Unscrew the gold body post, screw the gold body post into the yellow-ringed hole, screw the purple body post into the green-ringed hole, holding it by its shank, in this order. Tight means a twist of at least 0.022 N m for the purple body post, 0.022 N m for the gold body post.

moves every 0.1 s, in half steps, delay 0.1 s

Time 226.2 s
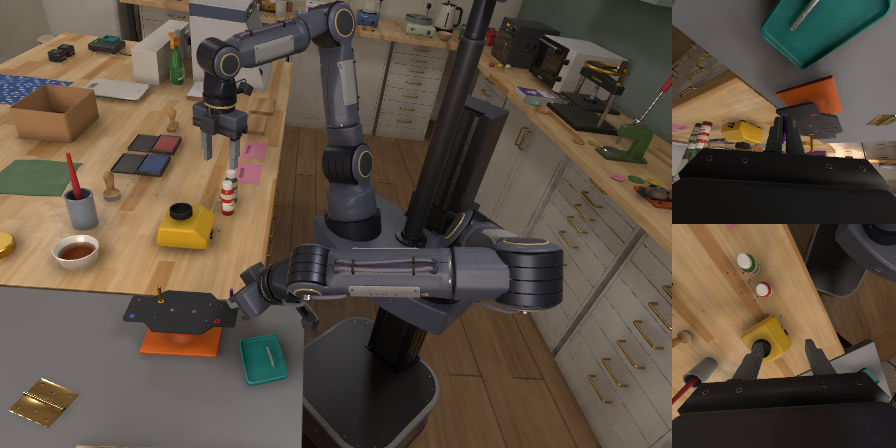C535 R450626473500600500592500460060e504555528 L472656396444574536446500416005e580593365

L500506500500550500500e468572476
L500506500500554500500
L500506500500556500500
L500506500498554500500
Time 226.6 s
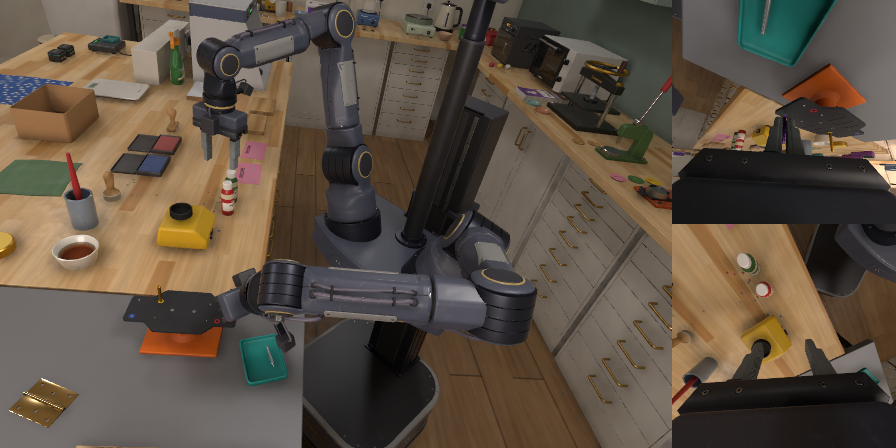C535 R450626472500600500592500460060e504555528 L472656396461574554419500442005e574606361

L500506500498554500500
L500506502498556500500
L500506502500556500500
L500506502500544500500
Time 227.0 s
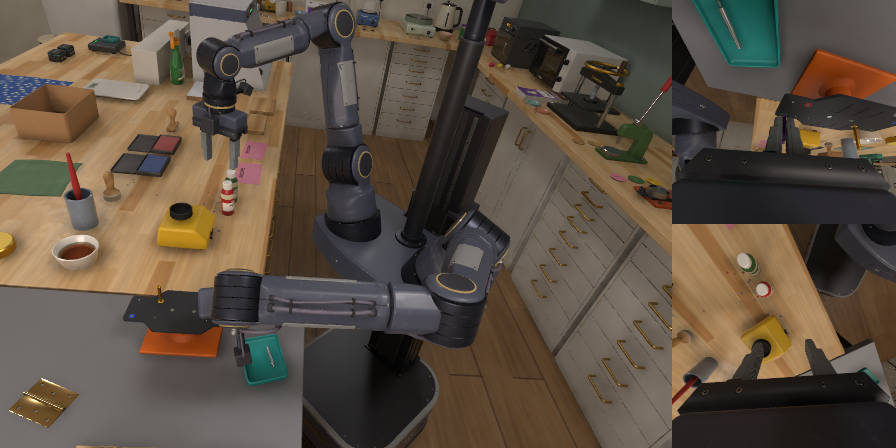C535 R450626472500600500592500460060e504555528 L471656396487574565402500480005e559614364

L500506502498530500500
L502506502498516502500
hold
L502506500500502500500
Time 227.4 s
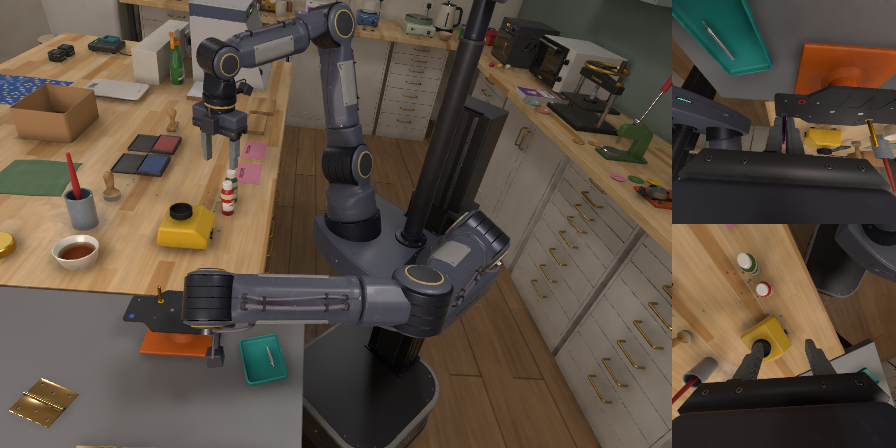C535 R450626472500600500592500460060e504555528 L471656396499575567400500499005e549617370

hold
hold
L502500502
L502496500
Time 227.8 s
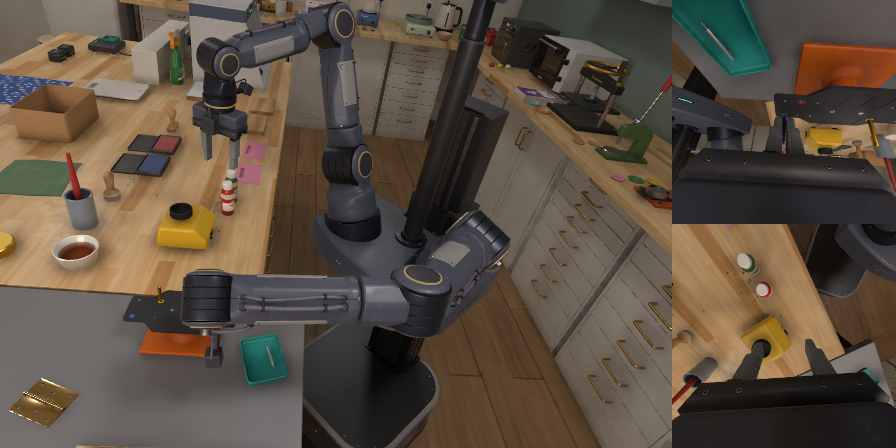C535 R450626473500600500592500460060e504555528 L471656396500574567400500499005e548617370

hold
hold
L502496502500500500510
hold
hold
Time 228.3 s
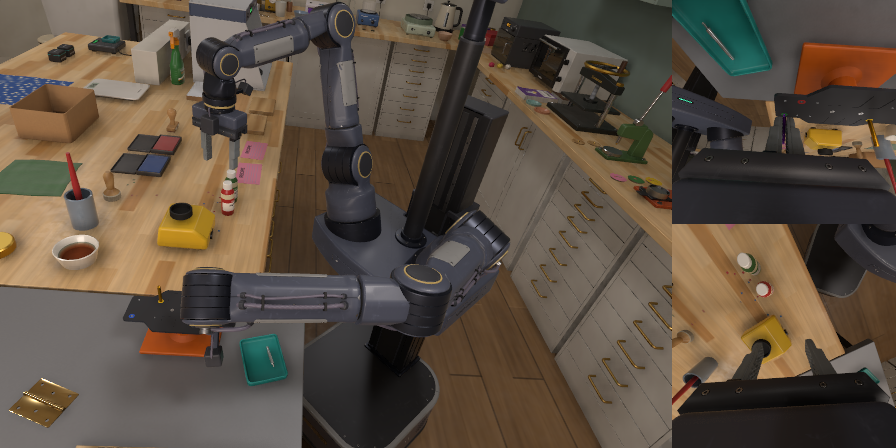C535 R450626472500600500592500460060e504555528 L471656396500575566400500499005e548617371

hold
hold
hold
L502502500498492500500
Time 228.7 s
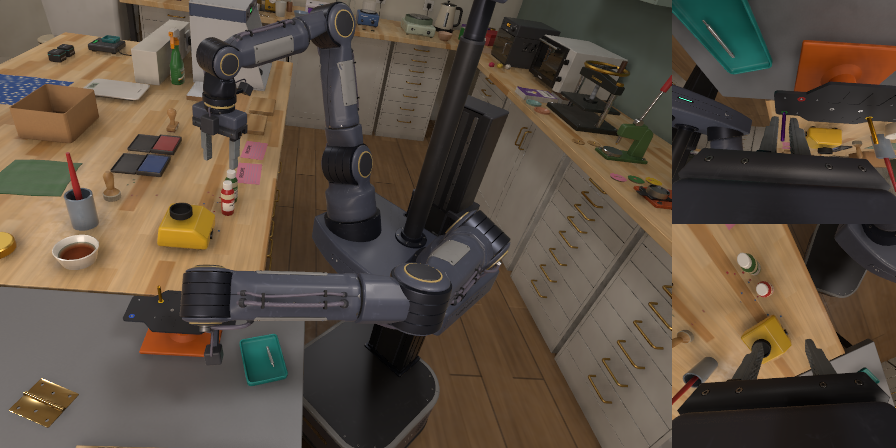C535 R450626472500600500592500460060e504555528 L471655396500575566400500499015e548616371

L502502500492478501500
L504502501486462499500e556472472
L504500503480446496500
L504500503477438494500
